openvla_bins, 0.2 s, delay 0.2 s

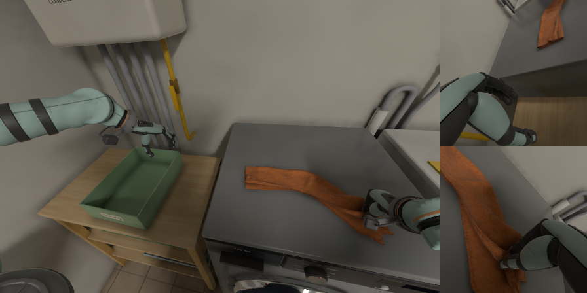R 376 175 425, 11 73 67, 34 -66 67, 0, tips 15 33 106, 15 44 106, 6 41 107. L -185 10 522, 9 76 64, -84 40 -37, 52, tips 13 -7 104, 18 -71 105, 3 -72 105. Base. Head 24 28. Camera 1305, -8 -77 -63

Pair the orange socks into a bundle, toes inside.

126 125 123 129 135 134 0 128 128 128 128 128 128 128 128 128 128 128 128 128 128 128 162 128 128 128 128 128 128 128 128 128 128 128 128 128 128
